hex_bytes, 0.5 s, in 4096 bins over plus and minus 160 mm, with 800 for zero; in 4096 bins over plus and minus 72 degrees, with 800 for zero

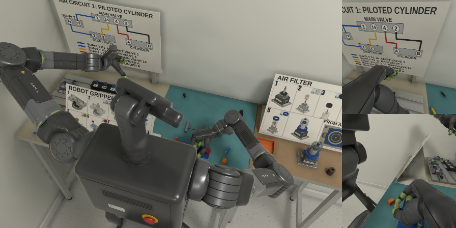R 107 1070 658, -31 78 -55, -94 -17 29, 3, tips 15 34 124, 16 59 125, 7 44 67, -10 42 59, -21 40 54. L -211 888 996, 57 81 13, 22 0 -98, 96, tips 15 12 123, 21 -106 124, 4 -106 125, -13 -107 122, -28 -104 102. Base. Camera 1159, 0 77 64, 100 0 0

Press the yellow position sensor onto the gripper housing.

7E086082A8E48078B4FFF800800800800800800800800800800800800800800800800800800800800800000800800800800800800800800800800800800800800800800800800
